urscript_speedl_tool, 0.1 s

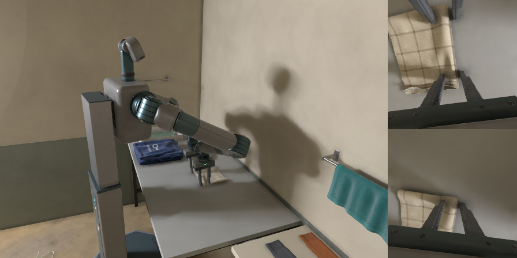R 85 884 1369, 7 99 9, -93 10 -36, 44. L 29 882 1511, 11 99 2, -92 11 -37, 43. Base. Camera 900, 1 36 93, 100 -2 0

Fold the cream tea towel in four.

speedl(in_tool([0.001, 0.001, 0.006, 0.00, 0.00, 0.00]), a=5) # right
rq_move(167) # right
speedl(in_tool([-0.002, 0.001, 0.007, 0.00, 0.00, 0.00]), a=5) # left
rq_move(169) # left
set_base([0.000, 0.000, 0.00])
